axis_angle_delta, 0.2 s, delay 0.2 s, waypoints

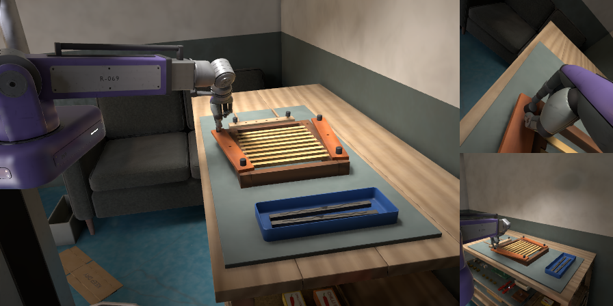R 420 426 83, 0 0 -100, -27 96 0, 6, tips 15 29 122, 16 64 122, 6 37 87, -9 32 78, -18 32 70. Base. Camera 663 -749 521, -16 90 -41, 99 14 -7

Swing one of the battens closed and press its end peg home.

position: 0.0 0.0 -0.3; rotation: -0.09 -0.68 -0.73 0.6; gripper: 0.0; thumb: 0.0 0.7 0.0; index: 0.0 0.1 0.0; middle: 0.0 0.0 0.0; ring: 0.1 0.0 0.0; little: 0.0 0.0 0.1
base: 0.0 0.0 0.0
